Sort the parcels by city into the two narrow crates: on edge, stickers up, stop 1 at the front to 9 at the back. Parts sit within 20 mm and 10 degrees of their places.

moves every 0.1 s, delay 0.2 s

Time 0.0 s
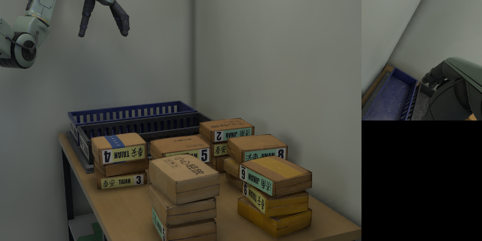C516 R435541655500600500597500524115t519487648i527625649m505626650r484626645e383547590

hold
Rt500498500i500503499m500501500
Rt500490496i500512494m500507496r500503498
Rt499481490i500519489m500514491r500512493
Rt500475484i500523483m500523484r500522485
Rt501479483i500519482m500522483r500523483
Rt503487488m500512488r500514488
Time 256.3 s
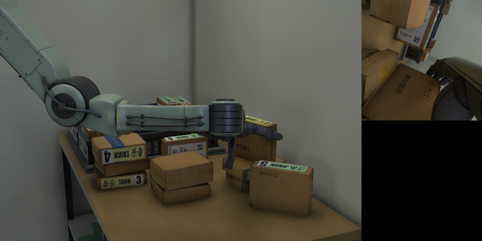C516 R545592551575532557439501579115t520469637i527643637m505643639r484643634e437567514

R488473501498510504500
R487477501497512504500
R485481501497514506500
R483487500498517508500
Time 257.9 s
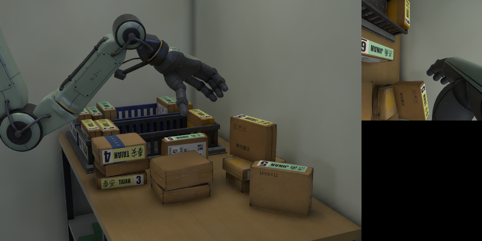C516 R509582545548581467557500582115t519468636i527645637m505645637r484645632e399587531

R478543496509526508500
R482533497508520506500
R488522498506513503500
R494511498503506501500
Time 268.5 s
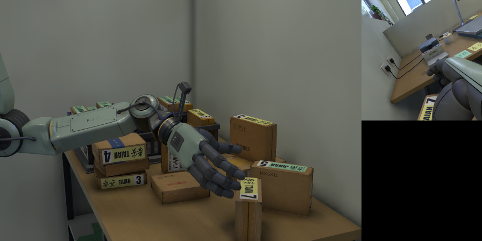C516 R528594492588547500500500400115t519468636i527644637m505644638r483645633e391588528

R490498516498480513500t500501500i500499500r500499500
R490498516497480514500t500505502i500497501m500498501
R490498518495479514500t500510504i500494502m500496501
R490498520494476515500t500499499i500501500m501500500
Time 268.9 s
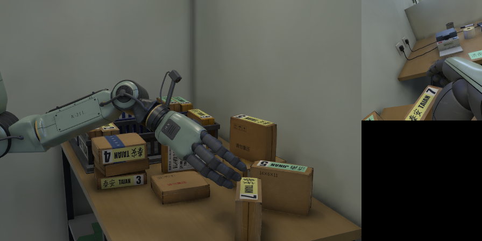C516 R522594500574564522529500404115t519471638i527641638m505643639r483643634e388589527

R489497521492475515500
R489497523490474515500m500502500
R489499524489474515500i500501500
R489498525488474514500
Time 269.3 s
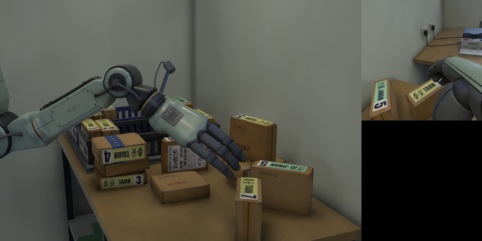C516 R517594509551579535558499419115t519471638i527642638m506643639r483643634e392588526

R488499526486473513500
R488499526485473511500
R487500527484474509500
R487503527483474507500
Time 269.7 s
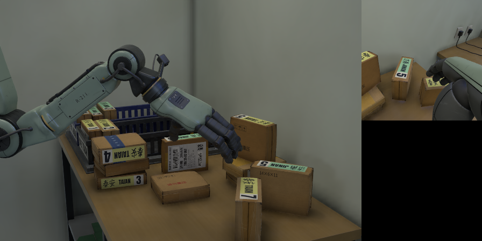C516 R510593520520593531586499449115t518470637i527642638m505643639r483643634e399587525

R486510528483474506500
R486522528483474504500
R485535528483474503500
R485542527483475501500
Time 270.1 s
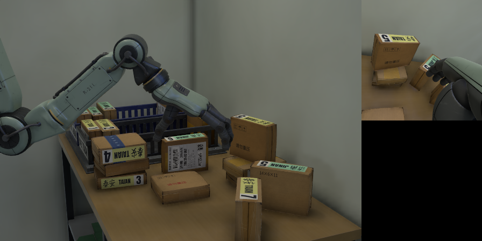C516 R502599533502600506600499492115t518470637i527642638m505643639r483643634e398587529

R485543526484476498500
R488534519488482498500
R492522512493489498500
R496511505497494499500
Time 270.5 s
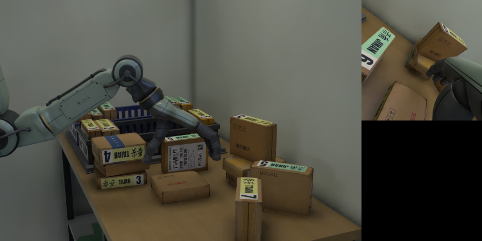C516 R496615542504599484597500524115t518470637i527642638m505643639r483643634e386589530

hold
hold
R500503499
R501508499t502500500i500499500m500499500
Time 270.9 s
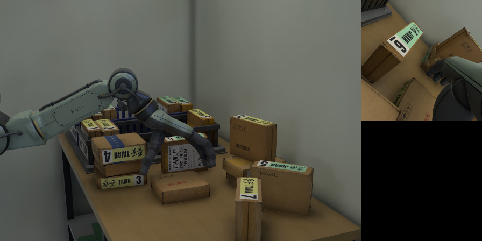C516 R495619543506598480595500532115t518470637i527642638m505643639r483643634e383589530

R501514498500501500500
R501517497
R500515497501501499500
R500510498
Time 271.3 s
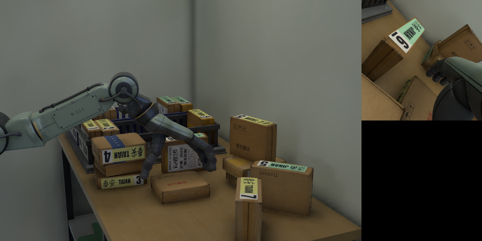C516 R495623543506598480595500531115t519470637i527641638m505642639r483643634e382590530

hold
hold
R500500500t500502501m500499501r500499501
Rt500505503i500497503m500496503r500495504
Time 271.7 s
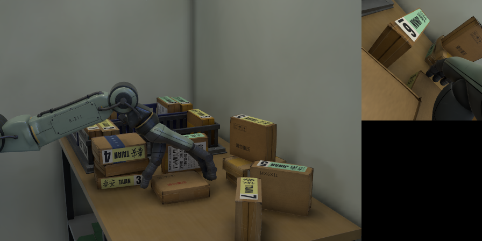C516 R495627542507598481595499530115t519471637i527641638m505642639r483643634e381590530

Rm500496504
Ri500496503m500496503r500495504
Ri500495503m500495503r500495503
Rt501501501i500495503m500495503r500495503
Rt500502501i500496503m500495503r500495503
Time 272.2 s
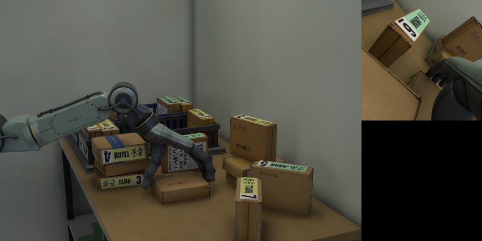C516 R495627542507598481595499530115t519476640i527637642m505637643r484637639e381590530

Rt500503502i500496503m500496503r500496503
Rt500503502i500501500m500495503r500495503
Rt500503502m500495503r500495503
Rt500504502m500495502r500494502
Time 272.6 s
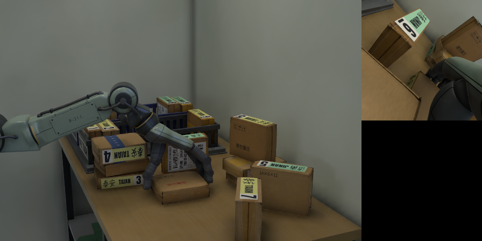C516 R495627542507598481595499530115t519478642i527633645m505631647r484631643e381590530

Rt500504502m500495501r500495501
Rt500502500i500496501m500499500r500499500
Rt500507502i500493503m500498500
Rt500513503i500491503m500497500
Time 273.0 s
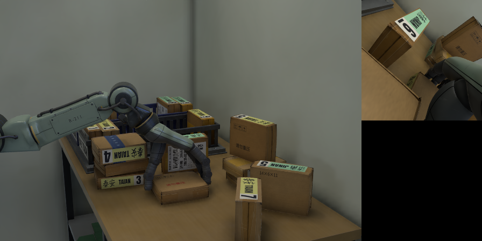C516 R495627542507598481595499530115t520480644i527634644m505627649r484627645e381590530

Rt499513504i500493503m500495501r500498500
Ri500493502m500494501r501497501
Rm500493501
Rt499510502
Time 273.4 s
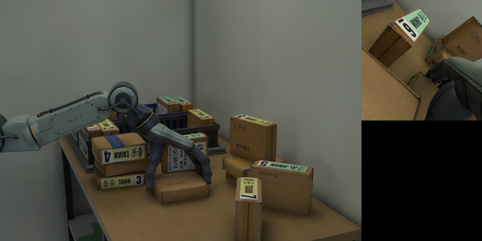C516 R495627542507598481595499530115t520484645i527630646m505628649r484628644e381590530

Rr500496501
hold
R501500500
R501494500
R500486500
R500473499503499501500t497507501m501492501
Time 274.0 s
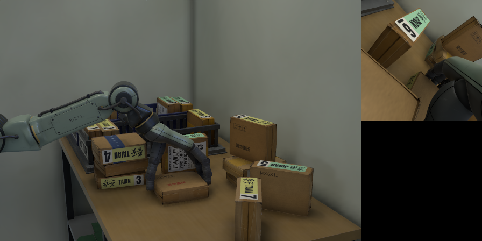C516 R495626542506598481595500530115t521486646i527630645m505628649r484628644e381590530

R500465499507498502500
R501467498514497505500
R501476497521496508500
R501486495525495509500
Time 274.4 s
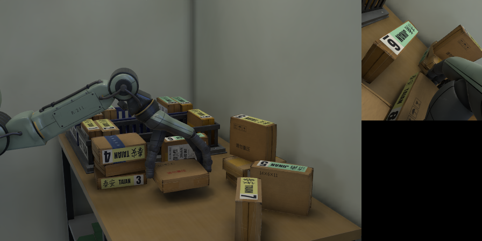C516 R495615542504599489595499532115t521486646i527630645m505628649r484628644e387589529

R500496495527494510500t496507501i500493503r501495501
R500500496528494511500
R501501497528495512500
R502502497527495513500
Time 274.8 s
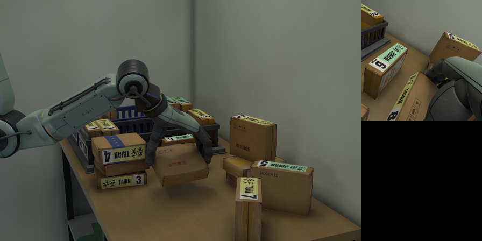C516 R495610542489596526592500540115t520486646i527631645m505628649r484628644e398587524

R502503497527495513500
R501503497525495512500
R500502498522495512500
R500502499520496512500
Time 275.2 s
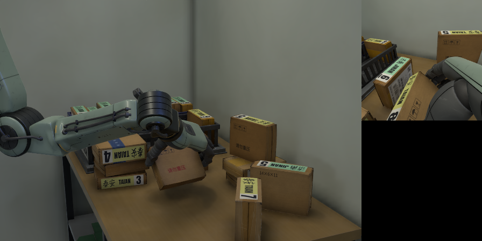C516 R494610543467573560588500548115t519486646i527631646m505628649r484628644e409583517

R501503499518496511500t497506501
R501504499517497510500
R500504500516497510500
R500504500514497509500
